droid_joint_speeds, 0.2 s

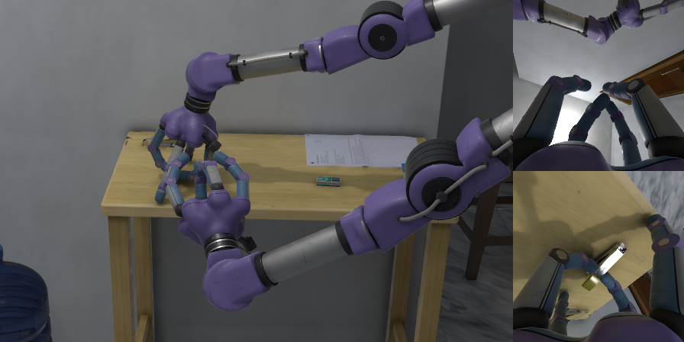R joints 58 8 17 24 -70 18, 824 -373 18, 29 -4 -96, 95 -12 29, 12, tips 0 -15 163, 116 0 177, 0 16 163, -115 0 177. L joints 42 -5 17 156 -105 -99, 712 -26 210, 28 -83 49, 21 -44 -87, 0, tips 0 25 179, 32 0 179, -1 13 156, -32 0 179. Camera 514 1433 853, 6 -91 -41, -100 -8 2

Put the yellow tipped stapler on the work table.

[0.00, 0.00, 0.00, 0.00, 0.00, 0.00, 0.87, 0.000, -0.051, 0.006, 0.047, -0.001, -0.018, 0.000, 0.047, 0.001, -0.040, 0.000, -0.020, 0.00, 0.00, 0.00, 0.00, 0.00, 0.00, 1.00, 0.000, 0.000, 0.000, 0.000, 0.000, 0.000, 0.000, 0.000, 0.000, 0.000, 0.000, 0.000]
